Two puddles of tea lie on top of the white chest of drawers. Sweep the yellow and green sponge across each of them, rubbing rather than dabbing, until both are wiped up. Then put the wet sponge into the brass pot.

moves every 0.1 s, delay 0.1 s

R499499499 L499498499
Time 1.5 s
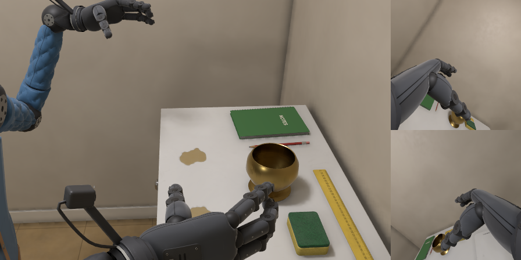C533 R507588347526523594596488476096t517487622i529606624m506607625r482607621e451654289 L458580493565514426426530440096t517513622i529394624m506393625r482393621e375651501

hold
Lr501511502
Lr504542495
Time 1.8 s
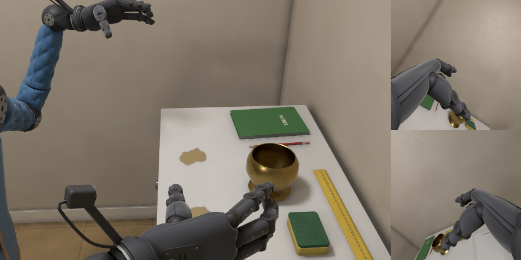C533 R507588348526523594596488476096t517487622i529606624m506607625r482607621e451654289 L458580493565514426426530440096t517513622i529394624m506393625r482396622e375651501

Lr505563468
Lr503550450
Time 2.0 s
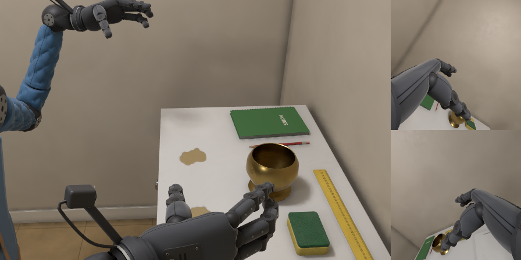C533 R507588348526523594596488476096t517487622i529606624m506607625r482607621e452654289 L458580493565514426426530440096t517513622i529394624m506393625r486439613e375651501

Lr501522458
hold
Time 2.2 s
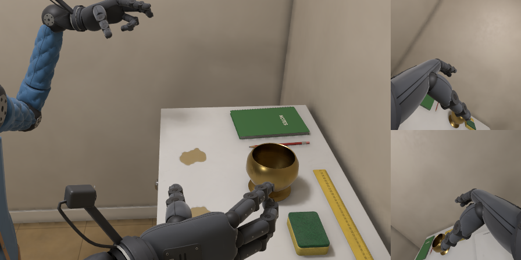C533 R507588348526523594596488476096t517487622i529606624m506607625r482607621e452654289 L458580493565514426426530440096t517513622i529394624m506393625r487460576e375651501

Lr500501493
Lr500500495
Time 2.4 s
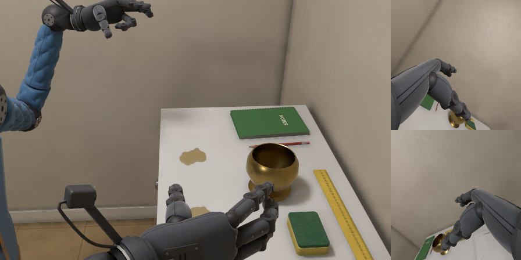C533 R507588347526523594596488476096t517487622i529606624m506607625r482607621e452654289 L458580493565514426426530440096t517513622i529394624m506393625r487461571e375651501

Lr500499496e505502499
Le513505498
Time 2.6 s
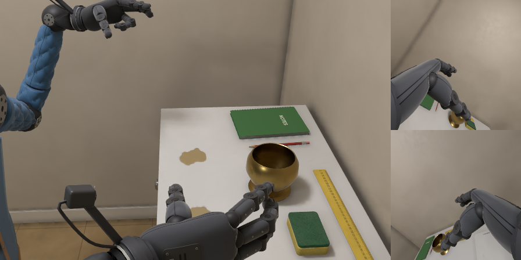C533 R507588347526523594596488476096t517487622i529606624m506607625r482607621e452654289 L458580493565514426426530440096t517513622i529394624m506393625r487461568e375651501

Le519507497
Le521507496
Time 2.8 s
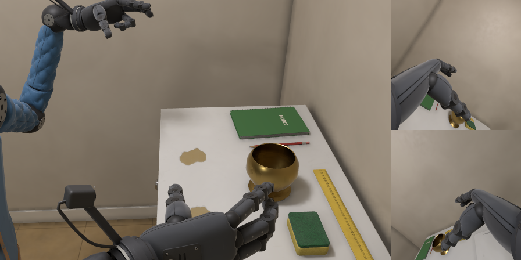C533 R507588347526523594596488476096t517487622i529606624m506607625r482607621e451654289 L458580493565514426426530440096t517513622i529394624m506393625r487460567e380653500

Le521506496
Lt500499500i500501500m500501500e521506496
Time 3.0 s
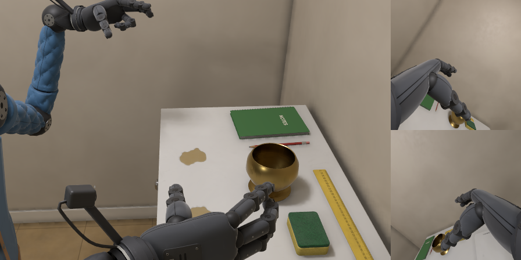C533 R507588347526523594596488476096t517487622i529606624m506607625r482607621e451654289 L458580493565513426426530440096t517513622i529394624m506393625r487460567e384655499

L506501496502500501500t500495501i500504501m500505500
L517505492504501502500t500494502i500505501
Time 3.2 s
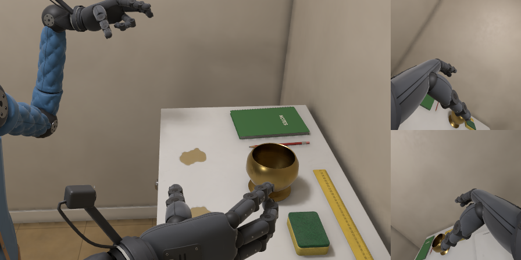C533 R507588347526523594596488476096t517487622i529606624m506607625r482607621e451654289 L459580493565515426426530440096t517512622i529396624m506395625r487460567e388655499

L529508488505502503500t500493502i499507501m500505500e511496502
L538510486506502504500m500505500e516494503
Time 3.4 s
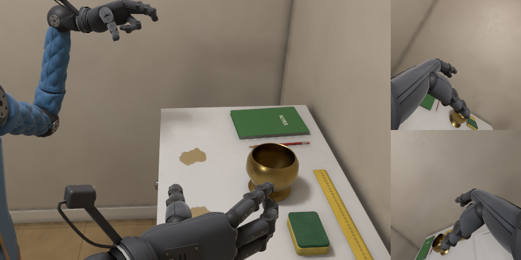C533 R506588347526523594596488476096t517487622i529606624m506607625r482607621e451654289 L465583490564519425424530443091t517507624i528400625m506398625r487460567e390654499

L544511484508502504500t500498500m500505500e514489507
L546513483508503505500t500496500i500502500m500502500
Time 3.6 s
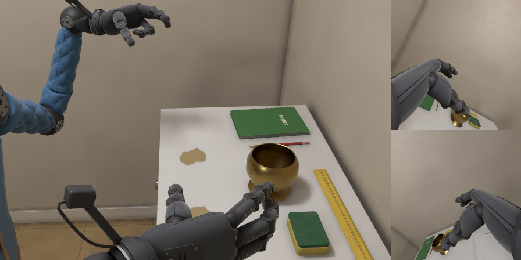C533 R507588347526523594596488476096t517487622i529606624m506607625r482607621e452654289 L475586487562525425422531446086t517505624i528403625m506402625r487460567e393652501

L547513483508503505500t500501500i500499500
L548513483508502505500t500498500i500501500m500502500
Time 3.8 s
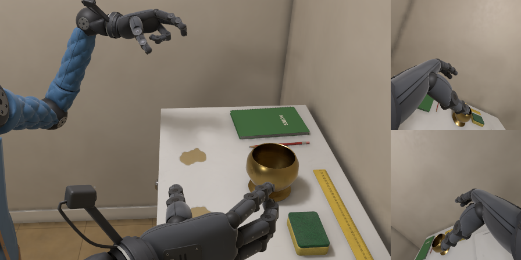C533 R507588347526523594596488476096t517487622i529606624m506607625r482607621e452654289 L485589483558532425419531450084t517503624i528404625m506402625r487460567e395648503

L548514482508502505500t500500499i500499500m500501500
L547514481508502505500
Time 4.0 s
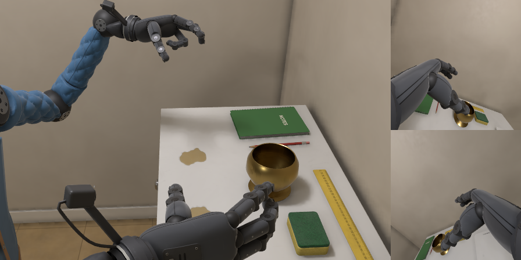C533 R507588347526523594596488476096t517487622i529606624m506607625r482607621e452654289 L493592480556538426417531453083t517503624i528404625m506403625r487460567e397645505

L545515479509502505500e529479502
L543516477510503505500e537485495
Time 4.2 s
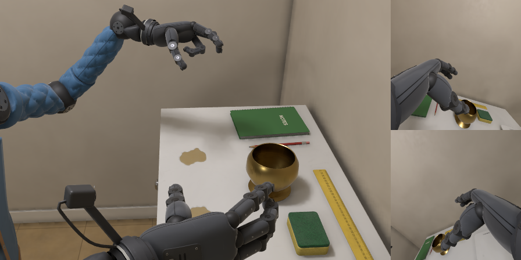C533 R507588347526523594596488476096t517487622i529606624m506607625r482607621e452654289 L504596476553545428415530457083t517503623i528403625m506403625r487460567e401639507

L541518473511503506500e541490489
L539520469512503507500i500501500
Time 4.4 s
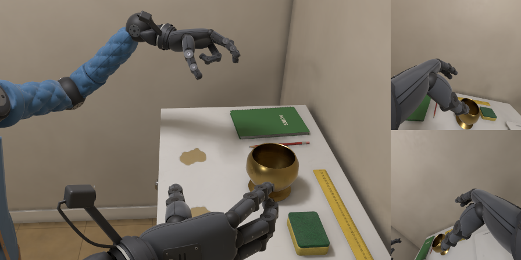C533 R507588347526523594596488476096t517487622i529606624m506607625r482607621e451654289 L515601470547555431412529463084t517503623i528403625m506403625r487460567e413635504

L536520465512504507500
L532521463512504508500
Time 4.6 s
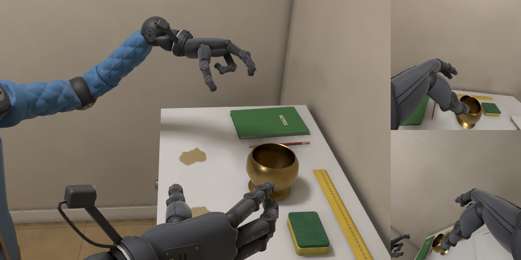C533 R507588347526523594596488476096t517487622i529606624m506607625r482607621e451654289 L523606462542563435409527468083t517503623i528403625m506403625r487460567e422633500

L530522461513504508500
L529523460514504508500
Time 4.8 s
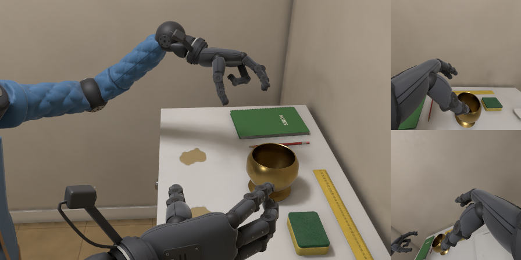C533 R507588347526523594596488476096t517487622i529606624m506607625r482607621e451654289 L530612455535572440407524474083t517503623i528404625m506403625r487460567e430632495

L528523459514505508500
L527523459513505508500
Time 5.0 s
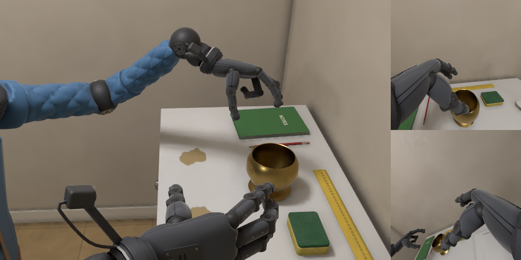C533 R507588347526523594596488476096t517487622i529606624m506607625r482607621e451654289 L536618446528580447404521480083t517503623i528404625m506403625r487460567e439630489

L527524460513504508500
L527525461513504507500
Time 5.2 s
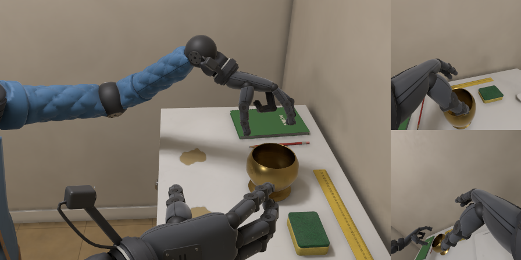C533 R507588347526523594596488476096t517487622i529606624m506607625r482607621e451654289 L542624438521586454402516485083t517503623i528404625m506403625r487460567e446628481

L526524461512504507500
L525524463511504507500
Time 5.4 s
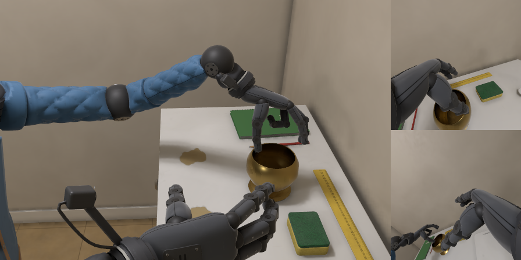C533 R507588347526523594596488476096t517487622i529606624m506607625r482607621e451654289 L548630429515591462401512490083t517503623i528404625m506403625r487460567e452625473

L522523467509503505500
L518522473507502503500
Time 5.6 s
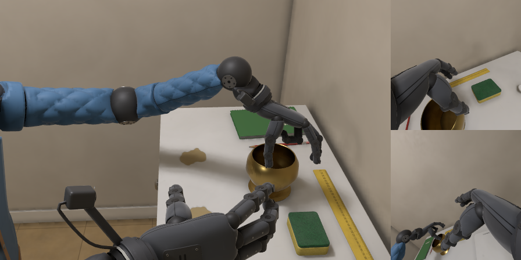C533 R507588347526523594596488476096t517487622i529606624m506607625r482607621e451654289 L552634424510594467401508493083t517503623i528404625m506403625r487460567e455624468

L513519480505501502500
L509516485503500501500
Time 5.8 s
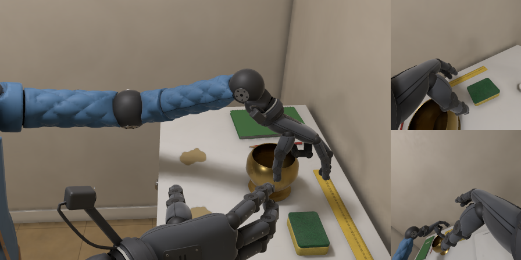C533 R507588347526523594596488476096t517487622i529606624m506607625r482607621e451654289 L556640418507596472400506494083t517503623i528404625m506403625r487460567e459622458

L505510491501500501500
hold
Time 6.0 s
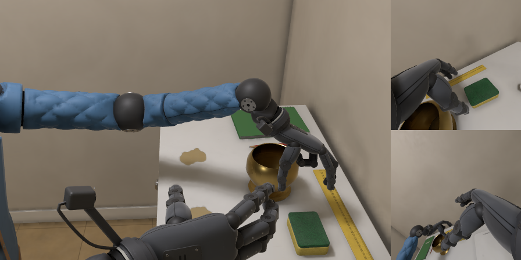C533 R507588347526523594596488476096t517487622i529606624m506607625r482607621e451654289 L558643415506596473400505495083t517503623i528404625m506403625r487460567e460621455

L499499500
hold
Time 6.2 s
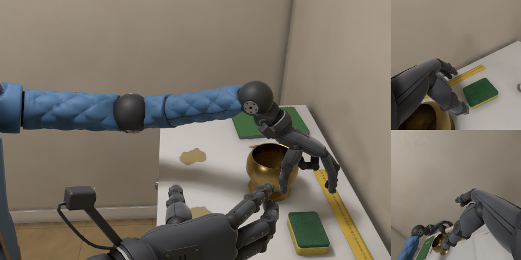C533 R507588347526523594596488476096t517487622i529606624m506607625r482607621e451654289 L558643415506596473400505495083t517503623i528404625m506403625r487460567e460621455

hold
hold
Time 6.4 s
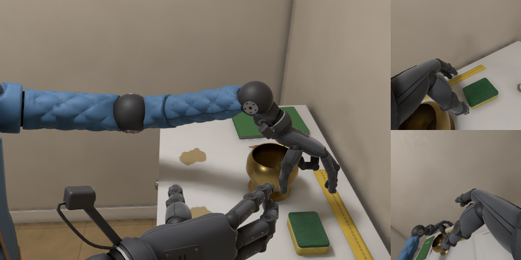C533 R507588347526523594596488476096t517487622i529606624m506607625r482607621e451654289 L558643415506596473400505495083t517503623i528404625m506403625r487460567e460621455

L498498500
L497497500
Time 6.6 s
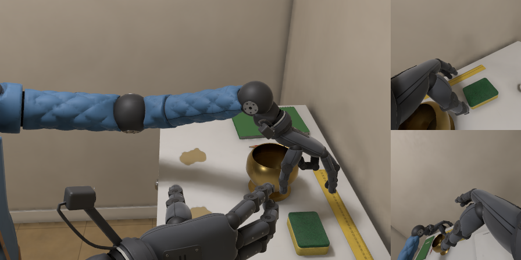C533 R507588347526523594596488476096t517487622i529606624m506607625r482607621e451654289 L558643415506596473400505495083t517503623i528404625m506403625r487460567e460621455

hold
hold
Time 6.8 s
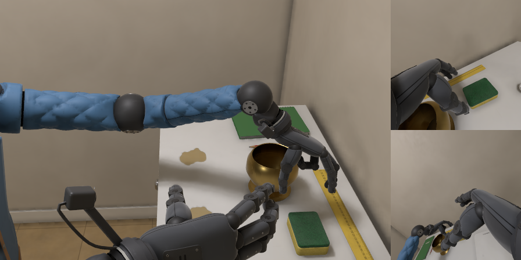C533 R507588347526523594596488476096t517487622i529606624m506607625r482607621e451654289 L558642415506596473400505494083t517503623i528404625m506403625r487460567e460621455

L498507496
L498517492
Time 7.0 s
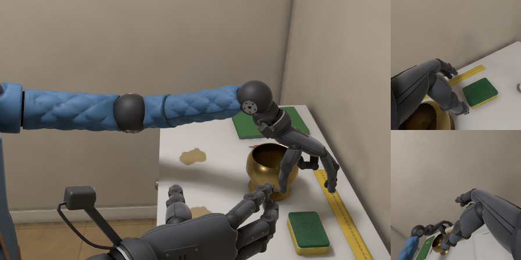C533 R507588347526523594596488476096t517487622i529606624m506607625r482607621e451654289 L558643415506596473400505494083t517503623i528404625m506403625r487460567e460621455

L499524489
L499525487
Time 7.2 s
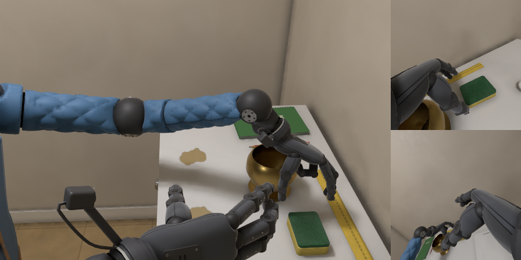C533 R507588347526523594596488476096t517487622i529606624m506607625r482607621e451654289 L558649412506596473400505495083t517503623i528404625m506403625r487460567e460625454

L498524488
L498520490
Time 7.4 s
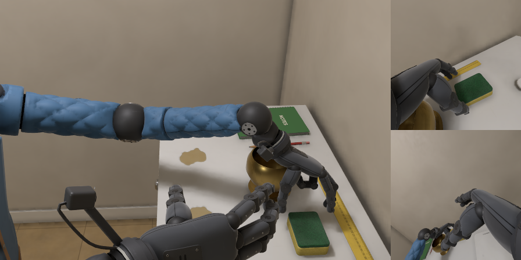C533 R507588347526523594596488476096t517487622i529606624m506607625r482607621e451654289 L558654410506596473400505495083t517503623i528404625m506403625r487460567e460626453

L498515493
L498510495
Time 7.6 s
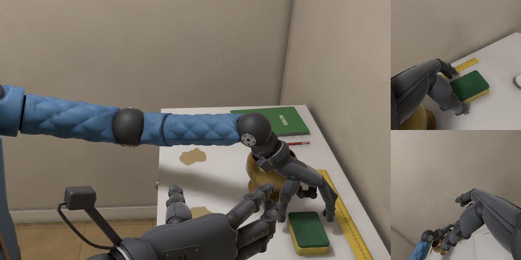C533 R507588347526523594596488476096t517487622i529606624m506607625r482607621e451654289 L557658408506596473400505495083t517503623i528404625m506403625r487460567e459629451

L498505497
L499500499
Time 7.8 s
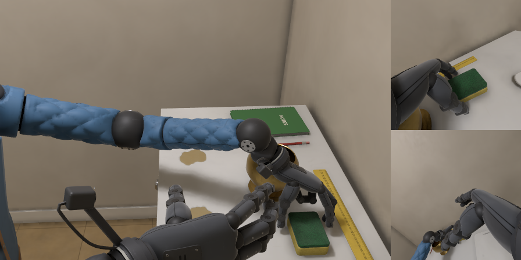C533 R507588347526523594596488476096t517487622i529606624m506607625r482607621e451654289 L557660407506596473400505495083t517503623i528404625m506403625r487460567e459630450

hold
hold
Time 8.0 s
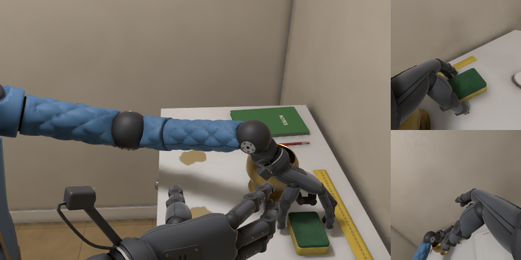C533 R507588347526523594596488476096t517487622i529606624m506607625r482607621e451654289 L557660407506596473400505495083t517503623i528404625m506403625r487460567e459630450

hold
hold
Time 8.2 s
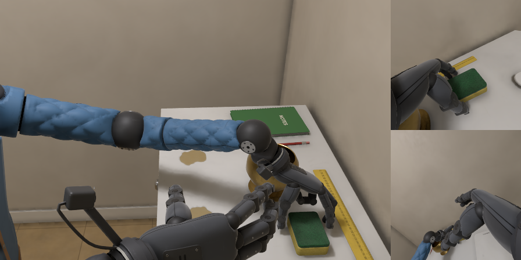C533 R507588347526523594596488476096t517487622i529606624m506607625r482607621e451654289 L557660407506596473400505495083t517503623i528404625m506403625r487460567e459630450

Lt500492500i500504500m500506500
Lt500487501i499510500m500511500
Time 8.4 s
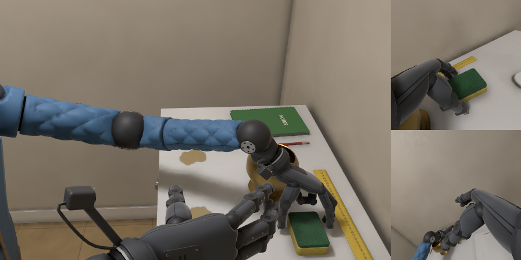C533 R507588347526523594596488476096t517487622i529606624m506607625r482607621e451654289 L557660407506596473400505495080t517501623i528405625m506405625r487460567e459630450

Lt500486500i499511500m500512500
Lt500488500i499510500m500512500
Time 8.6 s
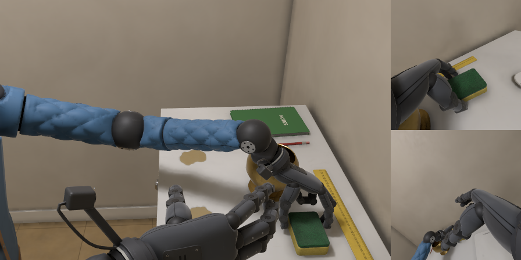C533 R507588347526523594596488476096t517487622i529606624m506607625r482607621e451654289 L557660407506596473400505495063t517492624i527413625m506413625r487460567e459630450

Lt500497500i499509500m500505500
Lt500497500i500504500m500505500
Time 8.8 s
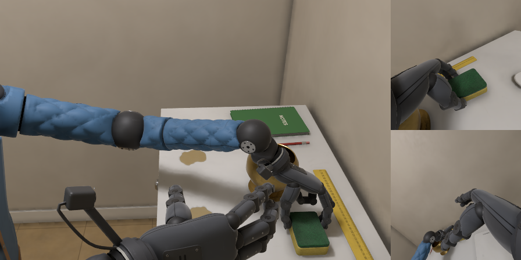C533 R507588347526523594596488476096t517487622i529606624m506607625r482607621e451654289 L557660407506596473400505495056t517489624i527417625m506417625r487460567e459630450

Lt500497500i500504500m500505500
Li500504500
